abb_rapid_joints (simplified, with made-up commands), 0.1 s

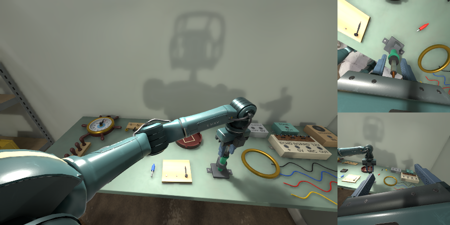R joints -6 25 65 144 -81 80 -40, 323 -340 378, 87 48 -7, 47 -80 37, 110. L joints 66 2 -59 65 -125 105 98, 533 3 135, 0 0 -100, 72 -70 0, 40. Torso joints 398. Base. Head 28 34. Camera 108 42 566, 73 39 -55, 47 -88 0
T_ROB_R: MoveAbsJ [-6.3,25.1,65.1,143.5,-81.5,80.0,-39.7], v10, fine, tool0;
T_ROB_R: g_MoveTo 110.0;
T_ROB_L: MoveAbsJ [66.4,2.0,-58.6,65.1,-125.4,104.8,97.5], v10, fine, tool0;
T_ROB_L: g_MoveTo 39.5;
Set_torso [398.3];
Set_base [0.0,0.0,0.0];
Set_head [28.2,33.6];

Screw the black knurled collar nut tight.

T_ROB_L: MoveAbsJ [66.5,2.0,-58.7,65.1,-125.3,104.8,96.7], v10, fine, tool0;
Set_base [-0.1,0.0,0.0];
